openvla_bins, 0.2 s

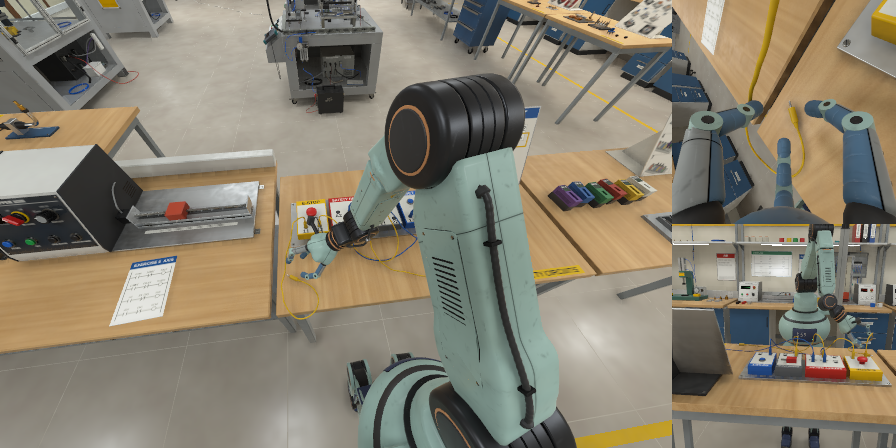R -114 122 700, -71 48 52, 70 34 63, 55, tips 0 -35 147, 30 18 147, -31 18 147. Base. Camera 716, 0 -58 -81

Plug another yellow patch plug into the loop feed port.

124 141 138 127 123 130 98 128 128 128 128 128 128 128 128 128 128 128 128
